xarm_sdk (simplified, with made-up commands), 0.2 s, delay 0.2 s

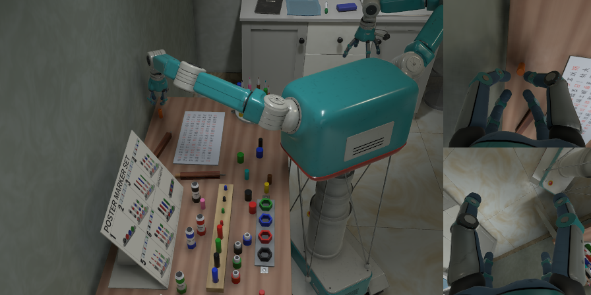R 341 -320 225, 0 0 -100, 31 95 0, 126, tips 0 -73 123, 72 0 123, 0 72 123, -72 0 123. L 600 521 96, 10 9 -99, 38 -92 -4, 31, tips 0 22 123, 22 0 123, 0 -22 123, -22 0 123. Base. Camera -950 879 1259, 68 -28 -68, -41 -91 -4
right.set_servo_cartesian([341.5, -319.6, 225.1, 179.9, 0.2, 162.0])
right.set_gripper_position(850)
right.move_thumb(0.0, -72.6, 123.2)
right.move_index(72.4, 0.0, 123.3)
right.move_middle(0.0, 72.4, 123.3)
right.move_ring(-72.4, 0.0, 123.3)
left.set_servo_cartesian([600.2, 520.9, 96.5, -177.6, -7.4, 22.0])
left.set_gripper_position(210)
left.move_thumb(0.0, 22.4, 122.6)
left.move_index(22.2, 0.0, 123.0)
left.move_middle(0.0, -22.1, 123.0)
left.move_ring(-22.5, 0.0, 123.0)
base.move(0.0, 0.0, 0.0)

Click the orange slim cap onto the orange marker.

right.set_servo_cartesian([341.3, -319.7, 225.2, 179.9, 0.2, 162.0])
left.set_servo_cartesian([600.9, 520.1, 63.5, -177.7, -7.4, 22.0])
left.set_gripper_position(211)
left.move_thumb(0.0, 21.9, 122.6)
left.move_index(21.9, 0.0, 122.2)
left.move_middle(0.0, -22.1, 122.2)
left.move_ring(-23.0, 0.0, 122.9)
base.move(0.2, 0.0, 0.0)
